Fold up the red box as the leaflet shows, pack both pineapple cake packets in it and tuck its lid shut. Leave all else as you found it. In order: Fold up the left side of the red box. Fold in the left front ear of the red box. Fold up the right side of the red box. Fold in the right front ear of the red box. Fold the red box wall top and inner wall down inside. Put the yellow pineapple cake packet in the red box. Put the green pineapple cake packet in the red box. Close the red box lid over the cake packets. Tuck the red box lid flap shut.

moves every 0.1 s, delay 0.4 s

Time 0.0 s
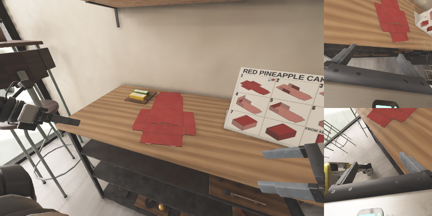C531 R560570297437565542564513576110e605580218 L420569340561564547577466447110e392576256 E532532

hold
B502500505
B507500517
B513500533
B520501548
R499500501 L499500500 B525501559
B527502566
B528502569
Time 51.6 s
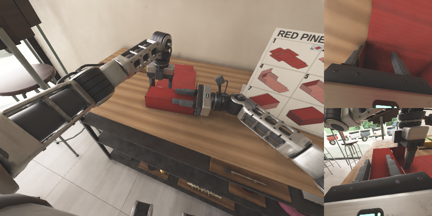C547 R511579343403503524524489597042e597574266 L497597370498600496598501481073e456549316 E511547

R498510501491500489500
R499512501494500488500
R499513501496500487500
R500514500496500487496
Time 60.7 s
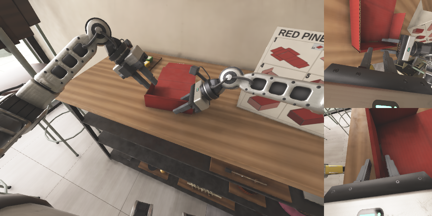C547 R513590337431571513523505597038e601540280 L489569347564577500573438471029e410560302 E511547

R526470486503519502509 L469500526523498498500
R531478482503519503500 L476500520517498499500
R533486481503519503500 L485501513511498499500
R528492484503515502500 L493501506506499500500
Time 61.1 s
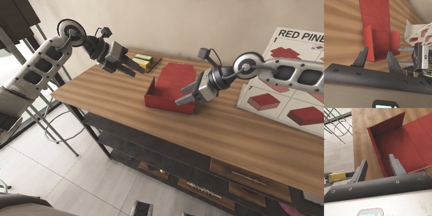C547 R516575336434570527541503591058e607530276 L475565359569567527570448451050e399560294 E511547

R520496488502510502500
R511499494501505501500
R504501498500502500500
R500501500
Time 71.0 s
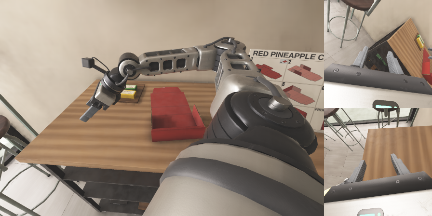C539 R437569334426566486482500598067e549530349 L362568247485557581580459544050e410564150 E443539

R517506553501511500500
R516507553500510501500
R515510553500509501500
R512515552500506501500
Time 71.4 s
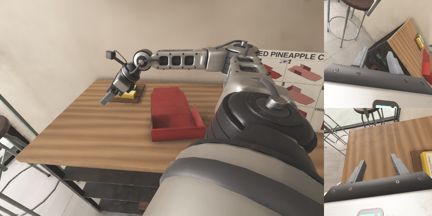C539 R444570357424565497497501600067e557531346 L362568247485557581580459544050e410564150 E443539

R509519547500504500500e486499506 Le500500500
R505520535501502500500e485499506
R501517522
R500512510
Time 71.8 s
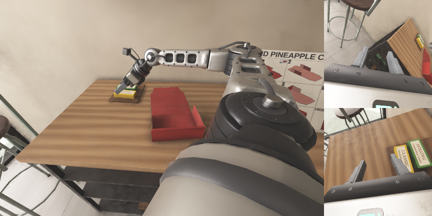C539 R451573380424565508511500599067e558532346 L362568247485557581580459544050e410564150 E443539

hold
R500500500
hold
hold
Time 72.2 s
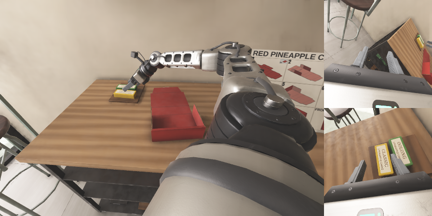C539 R454582396424564511515500599067e552532348 L362568247485557581580459544050e410564150 E443539

hold
R496503500
R493508501
R489514501
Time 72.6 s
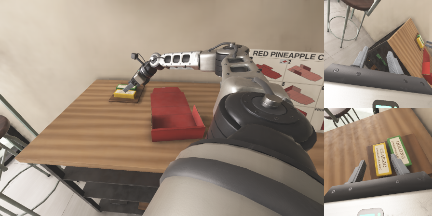C539 R453582397424564511515500599067e552533348 L362568247485557581580459544050e410564150 E443539

R487517501
R487519502
R489520502500500500494
R493517501
R496511500
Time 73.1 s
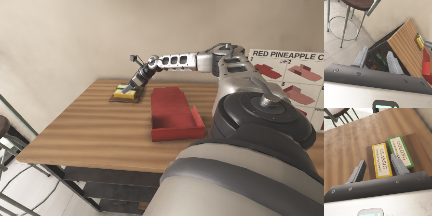C539 R451586397424564511515500599067e549533349 L362568247485557581580459544050e410564150 E443539

R498505500
hold
R499504499498500500494
hold
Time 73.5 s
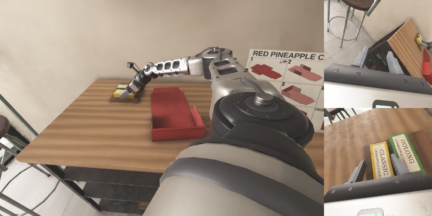C539 R446594397424564511515500599067e543536350 L362568247485557581580459544050e410564150 E443539

R499504498499499499494
hold
R499499498499499500494
R500492497
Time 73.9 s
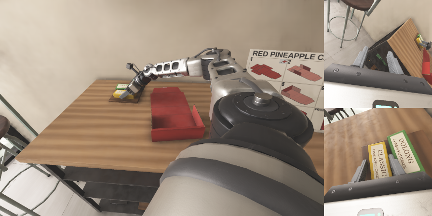C539 R445594398424564513515499599055e542536351 L362568247485557581580459544050e410564150 E443539

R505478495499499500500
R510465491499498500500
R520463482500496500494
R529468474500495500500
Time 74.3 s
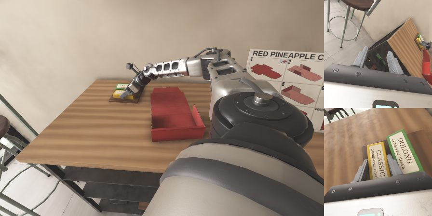C539 R445594398424564512515499599048e542536351 L362568247485557581580459544050e410564150 E443539

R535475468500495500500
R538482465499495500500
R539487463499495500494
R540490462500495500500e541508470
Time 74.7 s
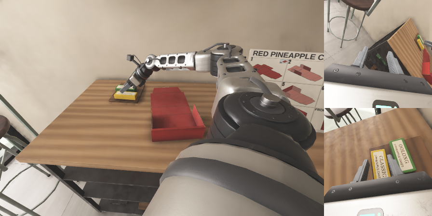C539 R450582393424565509512500599049e550533349 L362568247485557581580459544050e410564150 E443539

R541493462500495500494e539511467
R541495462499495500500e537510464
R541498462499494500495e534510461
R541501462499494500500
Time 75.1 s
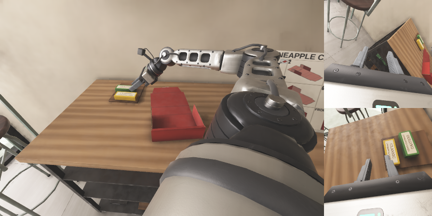C539 R466573379424564504505500600036e570533339 L362568247485557581580459544050e410564150 E443539

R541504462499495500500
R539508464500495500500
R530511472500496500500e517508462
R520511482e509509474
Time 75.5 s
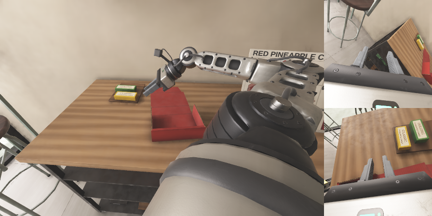C539 R484571363423564499498500600025e586537324 L362568247485557581580459544050e410564150 E443539

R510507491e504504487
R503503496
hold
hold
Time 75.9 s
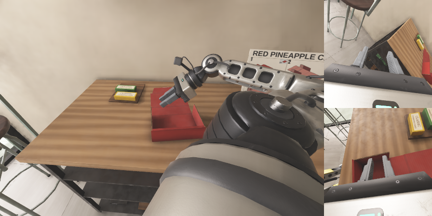C539 R500574349423564495492499600025e596541305 L362568247485557581580459544050e410564150 E443539

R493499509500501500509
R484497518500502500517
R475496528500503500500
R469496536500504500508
